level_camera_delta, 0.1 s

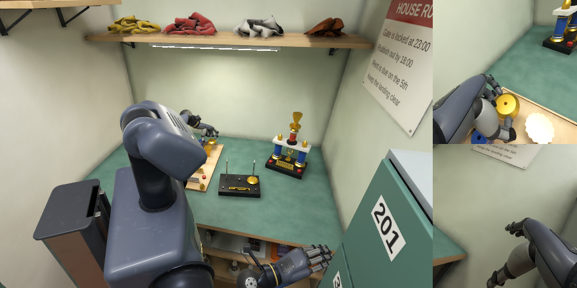R 294 695 379, 81 54 22, 52 -84 14, 96, tips 15 -12 123, 21 106 124, 4 106 125, -13 107 122, -28 104 102. L -38 733 1134, 27 90 -34, -79 0 -61, 31, tips 15 -15 108, 16 -78 109, 6 -45 63, -10 -42 57, -22 -42 51. Base. Camera 1602, -1 55 83, 100 1 0

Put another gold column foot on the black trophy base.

R500500500t500500500i500500500m500500500r500500500l500500500 L507475470500501500485t500492499i501508498m500500500r500500500l501501500 B500500500
